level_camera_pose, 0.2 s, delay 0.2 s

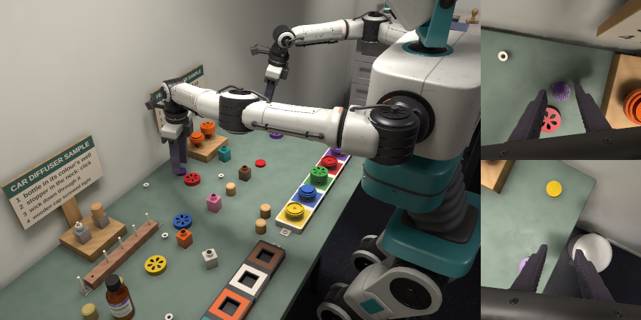R 64 650 1256, -22 97 6, 25 -1 97, 48. L -224 704 982, -8 100 2, 25 0 97, 48. Base. Camera 1538, -3 58 82, 100 5 0
R516662564478597506525499597048 L444676495492600502525500597048 B500500500

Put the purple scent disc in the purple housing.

L444678496492600502524500597048
